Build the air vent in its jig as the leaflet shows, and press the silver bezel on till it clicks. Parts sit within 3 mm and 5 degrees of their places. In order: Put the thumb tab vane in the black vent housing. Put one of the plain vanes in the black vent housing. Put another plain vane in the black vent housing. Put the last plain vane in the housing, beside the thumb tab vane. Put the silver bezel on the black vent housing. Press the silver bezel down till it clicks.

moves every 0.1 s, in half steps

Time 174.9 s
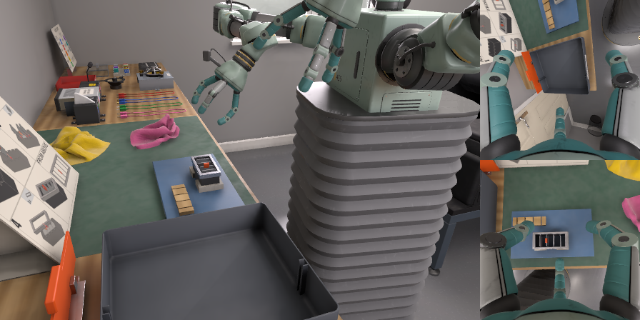C526 R476576485439577481512533593090t500447646i546526646m454526647e490523562 L524531405458590511579530554142t500582647i571459647m429459647e595479347

R503498501
hold
hold
hold
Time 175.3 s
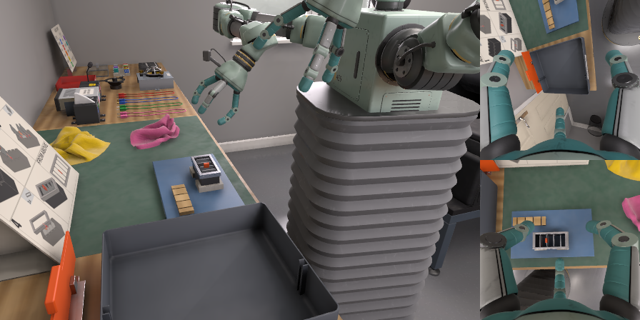C526 R477576485439577481512533593090t500447646i546526646m454526647e490523562 L524531405458590511579530554142t500582647i571459647m429459647e595479347

done
